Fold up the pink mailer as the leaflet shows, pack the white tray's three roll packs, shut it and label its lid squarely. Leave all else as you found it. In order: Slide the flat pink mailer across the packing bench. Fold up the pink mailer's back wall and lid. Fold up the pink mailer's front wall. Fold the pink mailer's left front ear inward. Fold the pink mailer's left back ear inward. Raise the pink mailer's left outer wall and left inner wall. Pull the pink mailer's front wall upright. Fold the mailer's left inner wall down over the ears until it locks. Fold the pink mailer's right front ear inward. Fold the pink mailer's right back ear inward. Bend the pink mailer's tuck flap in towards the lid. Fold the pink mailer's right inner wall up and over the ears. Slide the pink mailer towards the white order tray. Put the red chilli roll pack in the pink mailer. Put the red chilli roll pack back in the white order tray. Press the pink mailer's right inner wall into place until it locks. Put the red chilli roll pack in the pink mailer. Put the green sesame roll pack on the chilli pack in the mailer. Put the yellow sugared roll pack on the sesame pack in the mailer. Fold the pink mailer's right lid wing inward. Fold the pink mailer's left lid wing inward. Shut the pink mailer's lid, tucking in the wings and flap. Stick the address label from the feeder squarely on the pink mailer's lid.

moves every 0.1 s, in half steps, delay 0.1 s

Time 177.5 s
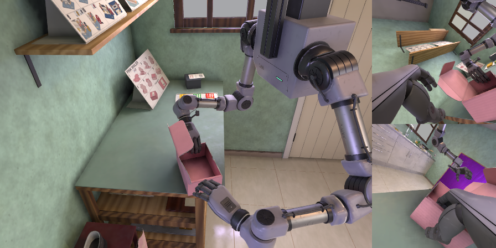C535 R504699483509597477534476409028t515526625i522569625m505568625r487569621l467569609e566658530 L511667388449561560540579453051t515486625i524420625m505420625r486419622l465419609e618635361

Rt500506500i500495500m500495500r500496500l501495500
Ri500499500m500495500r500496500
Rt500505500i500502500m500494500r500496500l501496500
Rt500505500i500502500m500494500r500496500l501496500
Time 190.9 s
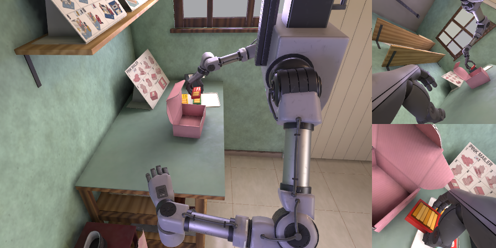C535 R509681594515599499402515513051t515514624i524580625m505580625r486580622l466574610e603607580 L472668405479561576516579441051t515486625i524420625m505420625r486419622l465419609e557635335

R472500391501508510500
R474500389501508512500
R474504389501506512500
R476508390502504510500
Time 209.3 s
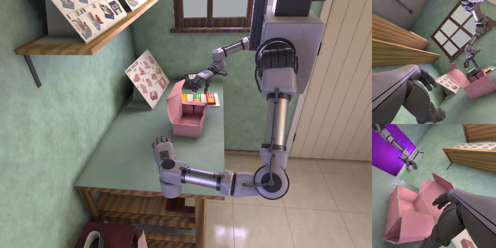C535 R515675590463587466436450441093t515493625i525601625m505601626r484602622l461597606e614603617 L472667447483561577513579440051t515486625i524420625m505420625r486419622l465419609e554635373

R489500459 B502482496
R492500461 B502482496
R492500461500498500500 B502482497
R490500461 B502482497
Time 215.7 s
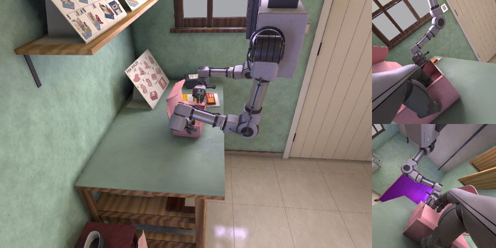C535 R515693583484567427485426435069t515505625i524588626m505589625r489540566l473538560e593651608 L499698521510595529470531410017t515469624i522438626m505436625r488436622l468436610e562658473

Lt500496500i499506500m500505500r500505500l501506500
Lt500496500i500502499m500505500r500505500l501506500
Lt499500500i500500499m500505500r500505500l501506500
Lt500501500m500505500r500505500l501503500
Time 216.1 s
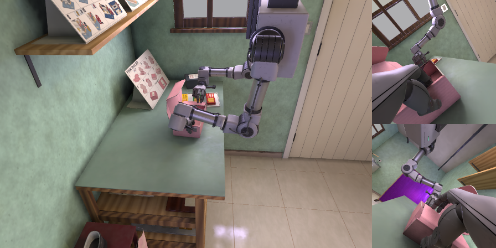C535 R515693583484567427485426435069t515505625i524588626m505589625r489540566l473538560e593651608 L499698521510595529470531410009t515466625i521442626m505443625r488443622l470444610e562658473

Lm500505500r500505500l500501499
Lt500493498i500502499m500500499l500502499
Lt501487497i500505499m500500499
Lt501482495i499507498m500502498r500503499l500501500
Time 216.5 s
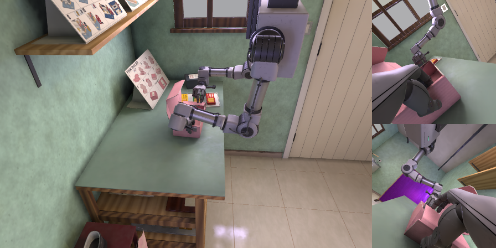C535 R515693583484567427485426435069t515505625i524588626m505589625r489540566l473538560e593651608 L499698521510595529470531410008t515468625i521442625m505445626r489447622l470445609e562658473

Lt501485495
Lt501486495i499509497m500505498r500504498
hold
hold
R486498497503494501500t500502500i500498500m500498500 Lr500503499l500501500
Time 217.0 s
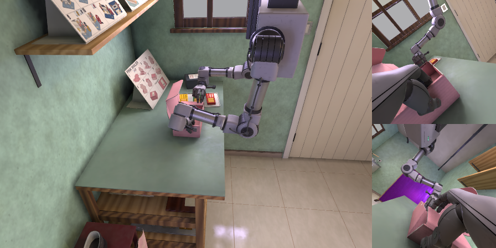C535 R515693583484567427485426435069t515505625i524588626m505589625r489540566l473538560e593651608 L499698521510595529470530410005t515465624i521443625m505445625r489447622l470446609e562658473

R471496491504488501500t500504500i500499500r500500499
R472492482510490498500t501516499i500494500m500492499r500500497l500500498
R487492477518496496500t500501500i500499500m500498500r500499500l500500499
R499496473522500496500t500496500i500497500m500496500r500500501l500500501
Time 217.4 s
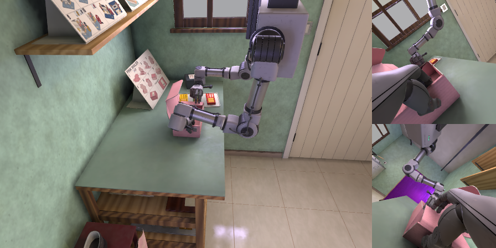C535 R512692581488568428489427433064t515508625i524587626m505587625r489540566l473538560e587652605 L499698521510595529470530410005t515465624i521443625m505445625r489447622l471446609e562658473

R498498471522500496500i500496500m500496501l500500501
R494500470522500496500m500495500
R495504474522500496500i500496500m500495500
R497506480518500498500i500495500
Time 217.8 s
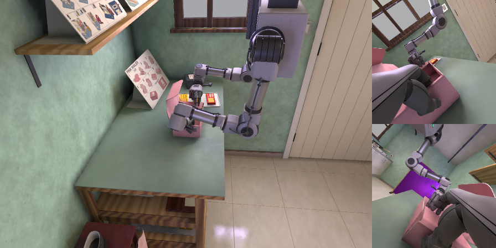C535 R510692576491580441487440421059t515506625i524581626m505580626r489540566l473538560e590654599 L499698521510595529470530410005t515465624i521443625m505445625r489447622l471446609e562658473

R497504486512500498500t500510500i500496499m500496499r500500499l500500499
R499504492506500500500t500510500i500499499m500498499r500500498l500500498 Lm500502499l500501500
Rt500509500m500498500r500500498
Rr500500498
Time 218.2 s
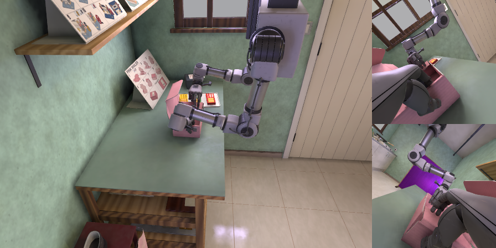C535 R510692573492585448486448416057t515505624i523577625m505577625r489540565l473538559e590655595 L499698521510595529470530410006t515465624i521444625m505446625r489448622l471447609e562658473

Rt500509500i500497500m500496500l500500499
Rt500509499i500495500m500495499
Ri500495500r500500499l500501499
Rt500508499i500495500m500495500
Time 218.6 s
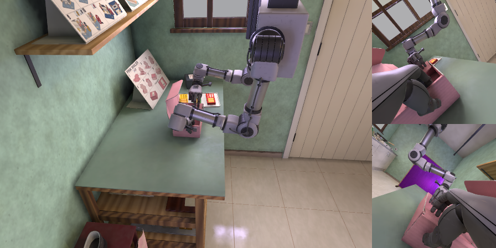C535 R510693573491586449486448416045t515514624i523575625m505573624r489540563l473538557e590656594 L499698521510595529470530410006t515465624i521444625m505445625r489448622l471447610e562658473

Rt500505500l500500499
Rt500505500i500497500m500496500r500501499
Rt501506500i500497500m500496500l500500499
Ri500497500r500501498
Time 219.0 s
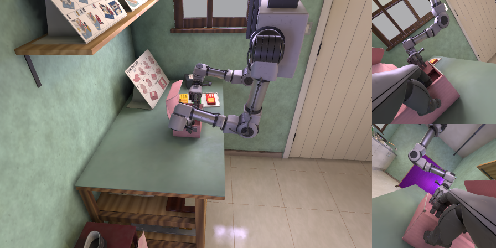C535 R510693573491586449486448416037t515518624i523570625m505569625r489541562l473538556e590656594 L499698521510595529470530410006t515465624i521444625m505445625r489448622l471447609e562658473

Rt501507499i500497500m500496500r500500498l500501498
Rt500505499r500500498
R500502500t500503500i500499500m500498500
Rt500502500i500501500r500500501
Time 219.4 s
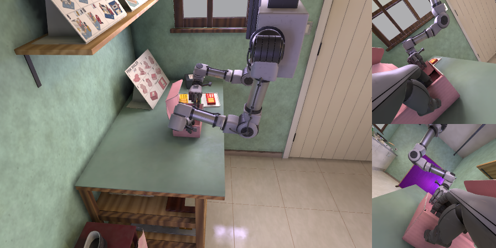C535 R510693573491586449486448416032t515520624i522567625m505566625r488541560l473539554e590656594 L499698521510595529470530410006t515465624i521444625m505445625r489448622l471447609e562658473

R500502500502500499500t500501500i500501500m500500499r500500501l500500501 Lt501480493i499510496m500504498r500503499l500502499
R499502498504500499500t500501500i500500501m500500499l500500501 Lt503469487i499516493m500507497r500504498
R499506496506500498500t500500499i500499500m500501500r500500499l500500499 Lt503466484i499518492m500508496r500505498
R498508494508498499500i500500499l500500499 Li498519491
